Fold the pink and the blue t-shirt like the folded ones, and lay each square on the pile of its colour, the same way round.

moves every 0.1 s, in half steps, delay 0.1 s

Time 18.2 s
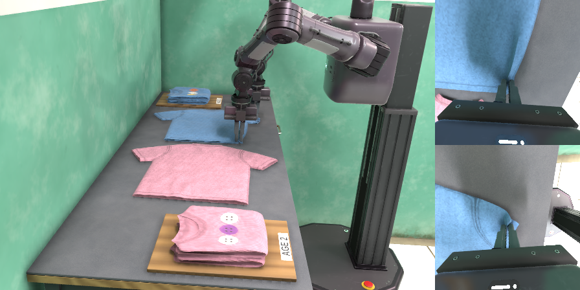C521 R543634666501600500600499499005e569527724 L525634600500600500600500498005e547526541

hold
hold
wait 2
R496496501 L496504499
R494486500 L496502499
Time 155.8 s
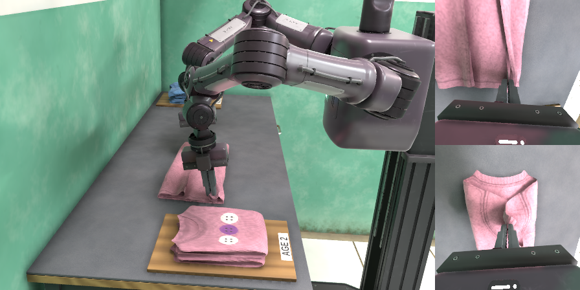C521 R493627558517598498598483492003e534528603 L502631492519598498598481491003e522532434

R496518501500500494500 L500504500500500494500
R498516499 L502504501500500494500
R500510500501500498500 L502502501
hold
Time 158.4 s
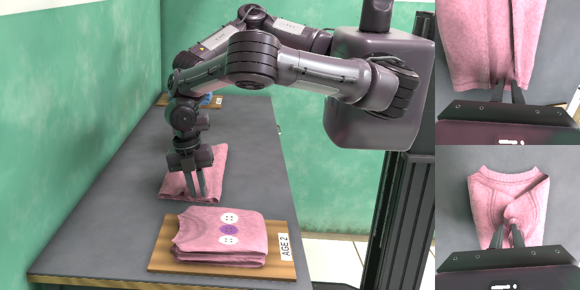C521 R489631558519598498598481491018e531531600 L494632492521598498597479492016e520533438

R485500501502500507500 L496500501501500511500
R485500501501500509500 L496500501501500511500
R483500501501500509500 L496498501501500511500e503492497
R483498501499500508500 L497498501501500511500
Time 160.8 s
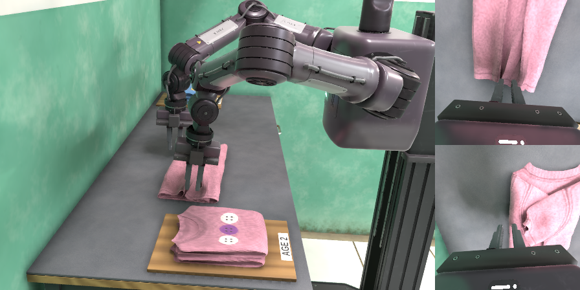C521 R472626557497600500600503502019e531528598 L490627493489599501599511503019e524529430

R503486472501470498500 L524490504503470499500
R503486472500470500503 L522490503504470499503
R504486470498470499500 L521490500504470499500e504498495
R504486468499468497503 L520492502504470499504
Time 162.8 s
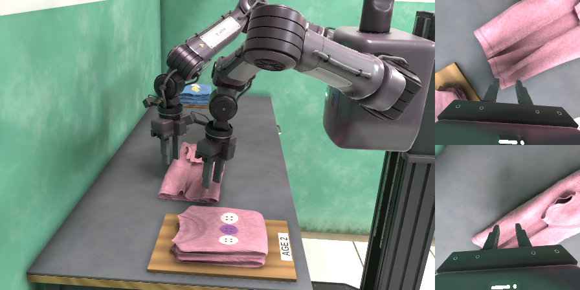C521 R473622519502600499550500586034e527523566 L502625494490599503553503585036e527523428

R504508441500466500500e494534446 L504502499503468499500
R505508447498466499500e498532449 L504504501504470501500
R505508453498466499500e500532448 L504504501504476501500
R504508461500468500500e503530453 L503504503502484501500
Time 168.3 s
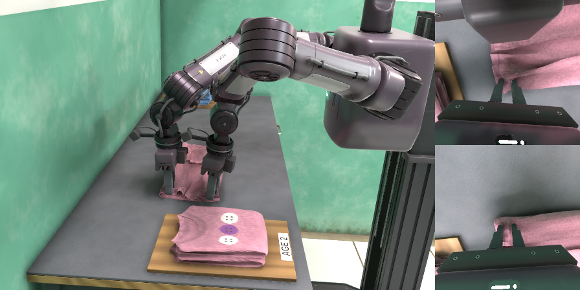C521 R474633500503600499509501600018e527538548 L502634495489599503529501596018e524527431

R504506506503500499494 L503504505501500498494
hold
R504508506
R504508506500500500500
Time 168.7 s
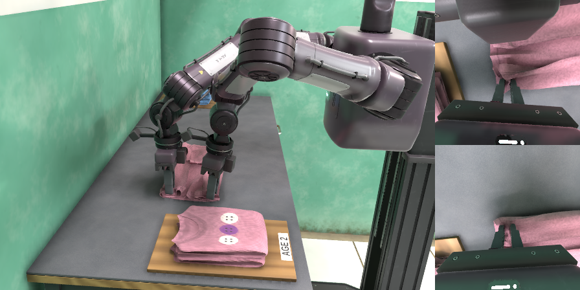C521 R474633500503600500509500600013e527538547 L502634495490599503529500596013e524527431

R504506506500500500494 L501504503500500500494
R504506506500500500494 L503504505500500500494
hold
R504508506
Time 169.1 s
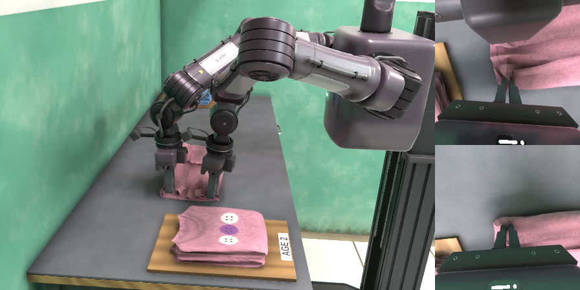C521 R474633500503600499509501600006e527538548 L502634495489599503529501596006e524527432

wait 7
L501506503
hold
L503504503
hold
hold
hold
L501506503
hold
hold
hold
hold
hold
L503504503
hold
hold
L501506503
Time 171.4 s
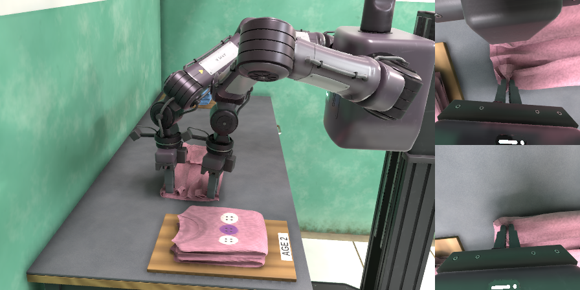C521 R474633500503600499509501600006e527538549 L502634495489599503529501596006e524527432

hold
hold
hold
hold
hold
hold
hold
L503504503
hold
L501506503
hold
hold
hold
hold
hold
hold
hold
hold
hold
L503504503
hold
L501506503
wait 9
R503494505503500499500 L503492503
R503478505503498497500e505504485 L503478505503500499500
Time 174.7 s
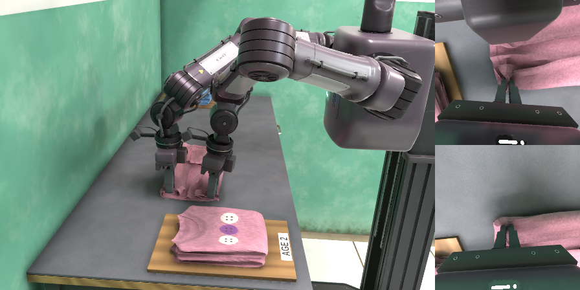C521 R474633500503600499509501600005e527538548 L502634495490599503529500596006e524527431

R504466508e501498496 L504466508503502499490
R506458513 L505458512
R504454520 L506454521
R502454526 L508454526498502499500
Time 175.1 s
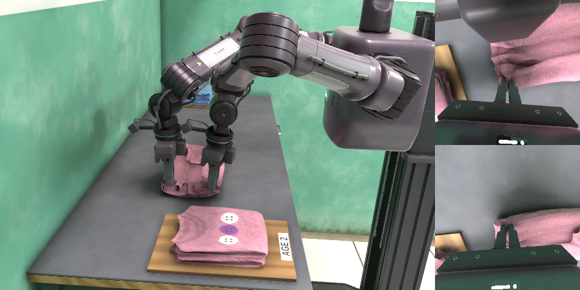C521 R474626502504600500508499600005e527534551 L502626497490599504530499595006e526523431

R503454530 L507452532
R503452535 L507452536500502500500
R502450539e507462525 L508452540500504500500e503474530
R503450543 L509452545500504500500
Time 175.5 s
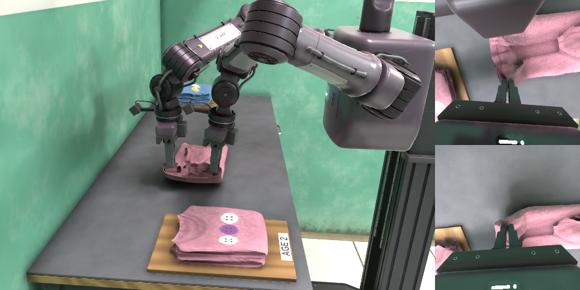C521 R474615509504600500508499600005e528525558 L503615504490599504532499595004e526518436

R504452547 L511452550500504500500
R502458547 L510458547500504500500
R503476530502500501500 L507474532
hold
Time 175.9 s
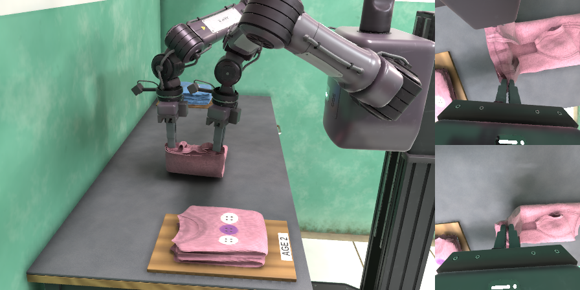C521 R474606518504600500508499600005e529519565 L505606515490599504534499594004e527514443

hold
hold
hold
hold
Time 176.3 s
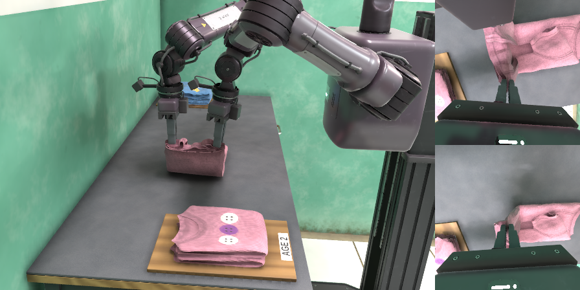C521 R474606518504600501508498600005e529519565 L505605515490599504534499594004e527514443

hold
hold
L503502499
hold
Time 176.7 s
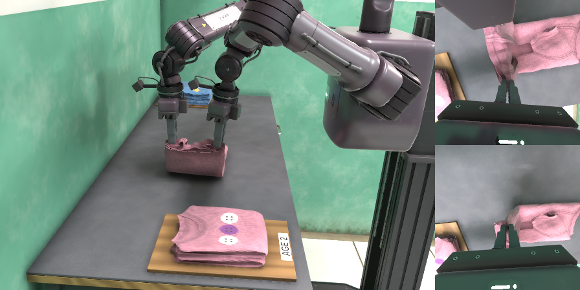C521 R474606518504600501508499600005e529519565 L505606515490599504534499594004e527514443

hold
hold
R505482525504502499500 L506480527504502499500
R506466548508502501500 L508464553511504499500
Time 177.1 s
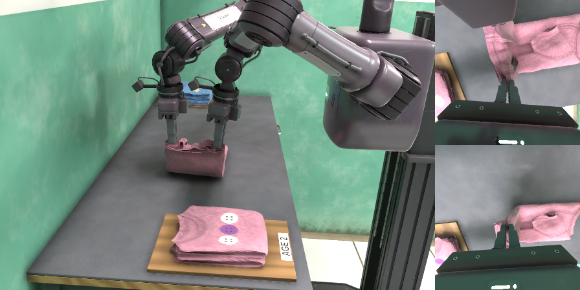C521 R474604520504600503509497600005e530518565 L505604517491599506535498594004e527514443

R506464559510500501500e516466509 L509464564513504500500e501490523
R508474561511500499500e518468504 L508474566513504500500
R508492561511500497500 L509490564513502500500
R508510559513500498500 L507508563513500498500
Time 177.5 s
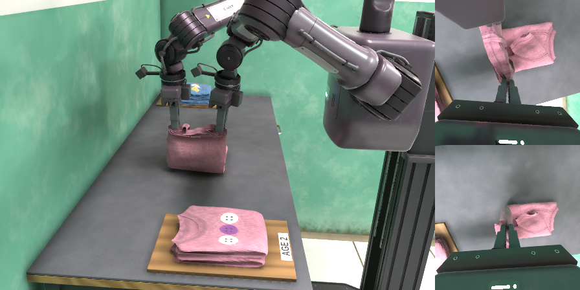C521 R476599533505599510509489599005e533511569 L507599531491598515537489592004e526513449

R506522559513500500500 L504522564513500498500
R506528559513500500500 L507528563513500500500
R508532559513500498500 L509532562513500500500e485526533
R509534556511500499500 L508534559513500500500
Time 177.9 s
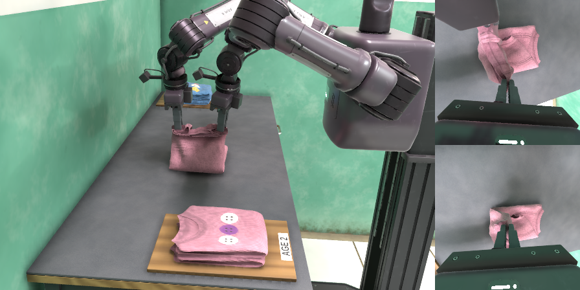C521 R476605547506598520508479597005e533512573 L508605545492597524537480591004e522518457

R509538551511500499500 L507536555513500500500
R507540549511500499500 L507540551511500499500
R505540544510500501500 L506540546509500499500
R506542540508500501500 L507540544509500499500
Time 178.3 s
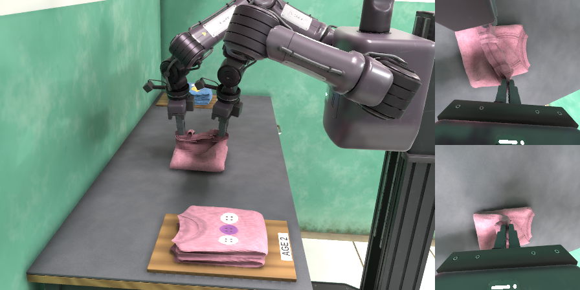C521 R478614558506596528508472596005e531515576 L509614557493595531537473589004e520526464

R507542536506500500500 L506540540508500501500e487552521
R506540533506500500500 L506540533508500501500e488554517
R504538527506500500500 L504538527506500500500e491550514
R504536520504500499500 L503536522e493552515
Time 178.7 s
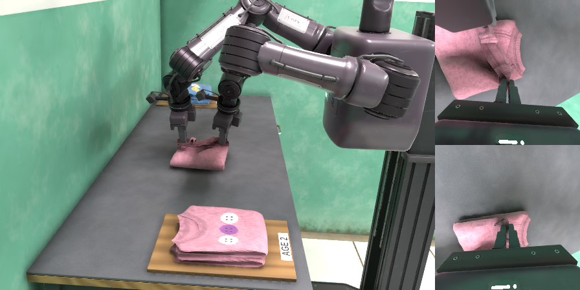C521 R478624565507594532508467594005e529520578 L510623565493593536537469588004e517536469

R503532516 L503534518504500499500
R503528511502500501500 L505530512e498534508
R503516505 L504516506e499522504
Le499512502
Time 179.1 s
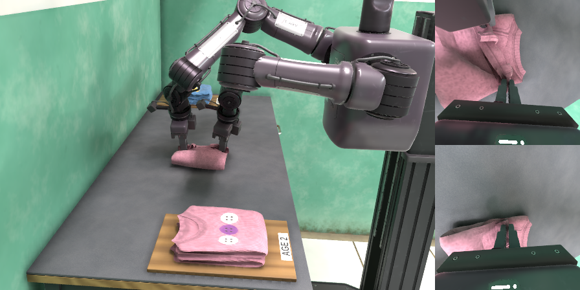C521 R479630568507594534508466594005e528523579 L510629568493592538537467587004e517543470

hold
R503502499
hold
L503500499
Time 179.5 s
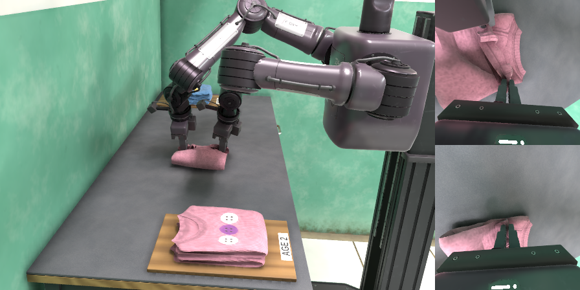C521 R479630568507594534508466594005e528524579 L510629568493592538537467587004e517544470

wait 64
R504500501500500500513 L502500501500500500514
R503498503 L501500503e499516502
R503496505 L503500505e499520502
R503496509 L504498508500502500500e500520506
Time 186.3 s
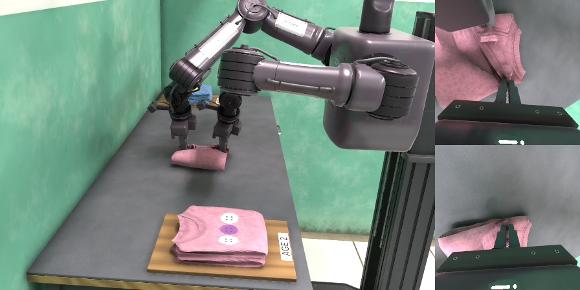C521 R479629568507594533508466594005e528523579 L510629568493592538537467587004e517546471

R505498512502500501500 L505496512502502501500e500522506
R505500512504500501500 L503498511504500501500e497520501
R505500512504500499500 L501500511504500499500e499518502
R504498514504500499500e497508495 L501500511504500499500e500520500
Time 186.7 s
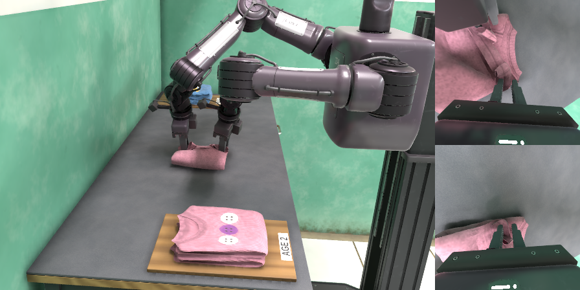C521 R479629571506593535508464593018e528523580 L510629571494592539537466586018e517550471

R503500516506500500500e495508496 L503500511504500499500e500524500
R505500518506500500500 L502498513506500500500e501522498
R505500518506500500500 L504500514506500500500e501522503
R503498518506500500500 L503498516506500500500e502524501
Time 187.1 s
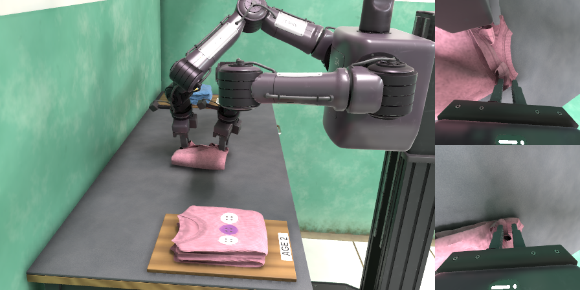C521 R479629575507592539508460591018e528523580 L511629574494590543537462585018e517555471

R503498518506500500500 L503498516506500500500
R505500518506500500500 L503500516506500500500
R505500518507500498500 L503500516506500500500
R503498516 L503498516506500500500
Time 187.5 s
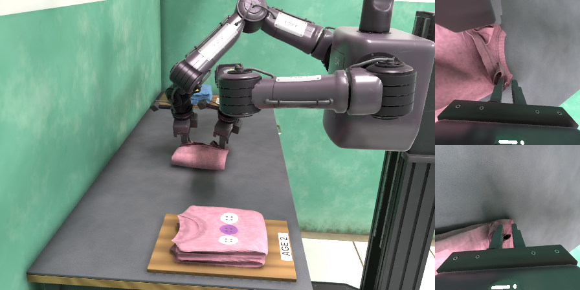C521 R480629580507590544508456589018e528524580 L511629578494588547537458583018e517558472

R503498516504500499500 L504498514506500500500
R503498516506500500500 L504498514506500500500
R504498514506500500500 L504498514506500500500
R504498514506500500500 L503500511504500499500
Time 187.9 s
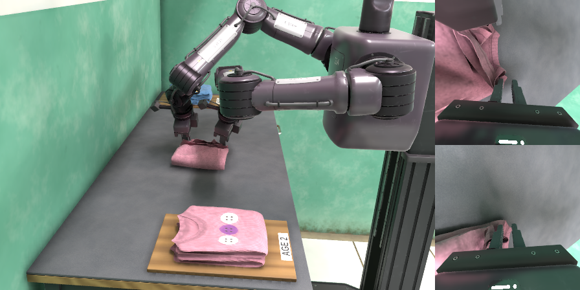C521 R480629583508588547508452588018e528524580 L511629582494586551537454581018e517559473

R505498512 L503500509504500499500
R503498509504500501500 L504498508504500499500
L501498503
hold
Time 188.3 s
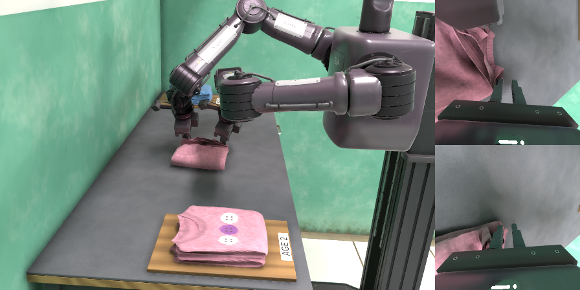C521 R480629586508587549508450586018e528524580 L512629584495585553537452580018e518560473

hold
hold
hold
L501498496
R501498496
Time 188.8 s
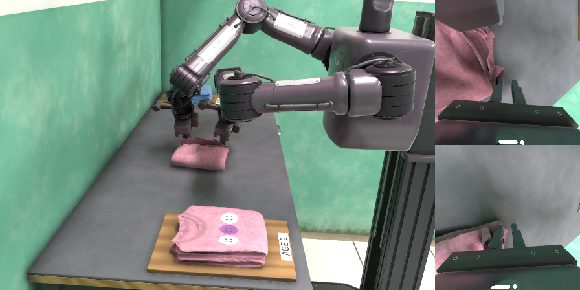C521 R480629585508587549508450586018e528524580 L511629584495585553537452580018e518560473

L501498496
R501498496
hold
hold
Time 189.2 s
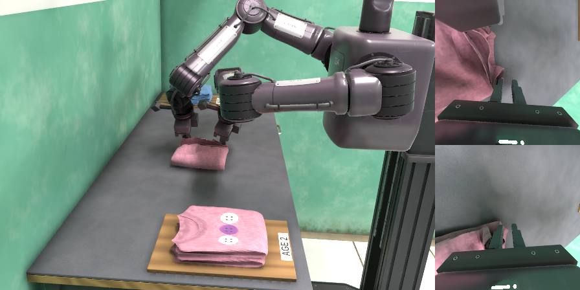C521 R480629585508587549508450586018e527524579 L511629583495585553537452580018e518560473

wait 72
R504494501 L503492499
R503490503 L502488501
R503484505 L502486501
R503482505 L502484501
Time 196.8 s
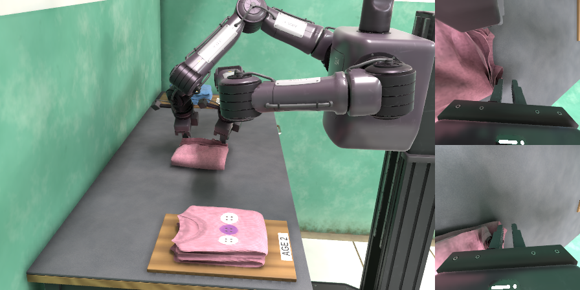C521 R480628586508587549508450586018e528523580 L511628583495585553537452580018e518559473

R503480505498500499500 L502480501498500499500
R503480503494500500500 L502478501496500501500
R503478503491500501500 L502478501491498501500
R503478503489500501500 L502478501489498501500
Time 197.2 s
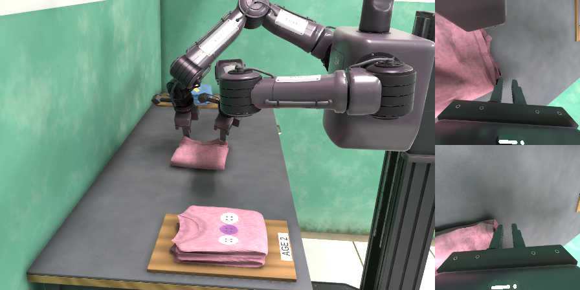C521 R480623587507589546508454588018e530519584 L511623584494587550536455582018e518556476

R502478501489500501500 L503478499489500501500
R502480501491500501500 L503480499491500501500
Le503482511
R503496497
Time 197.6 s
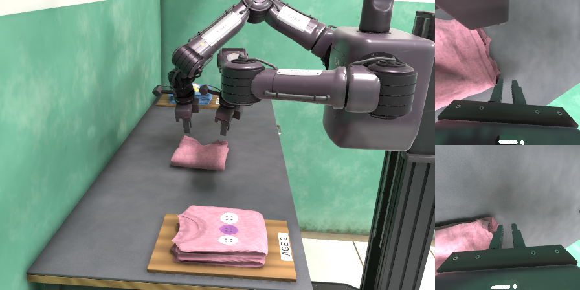C521 R480620588507591540508459591018e533517588 L512620584494589544536461584018e519552480

L501498496
hold
hold
hold
R500494485498500499504 L500494485497500501504
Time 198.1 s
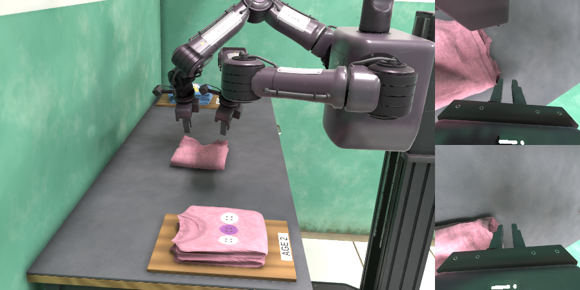C521 R480620587507591540508459591018e532517588 L511620584494589544536461584018e519551480

R499490470494500500509 L497492472494498500509e495484488
R500490462494500500500e497504495 L497490465494498500500e496476486
R500490462494502500512e495502484 L498490461492500499514e497474484
R500492460492502499500e495500482 L496492459492500499500e495480482
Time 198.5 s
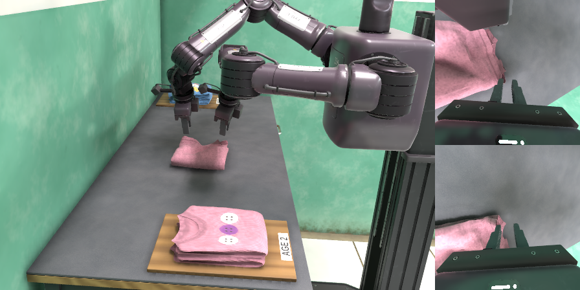C521 R480619581507593536508463593032e532516586 L511618578493591540536464586028e518546476

R499492458492500499506 L495494456491498501506e496488480
R500494454492500499500 L496494455491498501500e497486478
R498496453492500499506 L496494455492498499506e498478480
R499496451490500499500 L494496454492498499500e499478479
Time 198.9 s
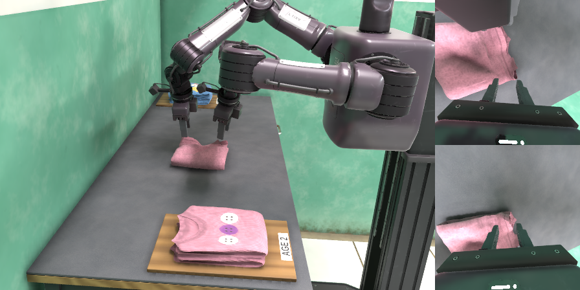C521 R479617573508595531508468594038e532516584 L510617570493593535535470589039e517544473

R499496451490500499500 L496498453489498501500e498490480
R500500448492500499500 L496500448491498501500e497496476
R499502445493500502500 L494502446492498499500e497494470
R499504443491502501500 L493504443492500499500e499488470
